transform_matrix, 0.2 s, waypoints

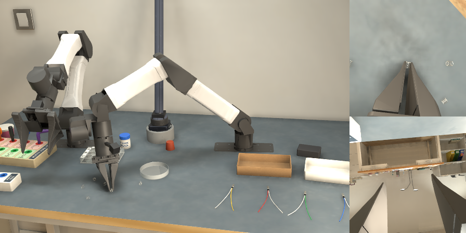R 356 -296 121, 86 3 -51, -7 100 -6, 75. L 371 -77 16, 34 14 -93, 41 -91 2, 7. Camera 1436 312 669, -91 -16 -37, -15 99 -5
right matrix: -0.509 -0.070 0.858 0.356 -0.089 0.996 0.028 -0.296 -0.856 -0.062 -0.513 0.121; gripper: 0.075
left matrix: 0.844 0.412 0.345 0.371 0.389 -0.911 0.138 -0.077 0.371 0.018 -0.929 0.016; gripper: 0.007

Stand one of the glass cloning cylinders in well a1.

right matrix: -0.509 -0.070 0.858 0.356 -0.089 0.996 0.028 -0.295 -0.856 -0.062 -0.513 0.121
left matrix: 0.832 0.471 0.293 0.356 0.489 -0.872 0.013 -0.082 0.261 0.132 -0.956 0.043
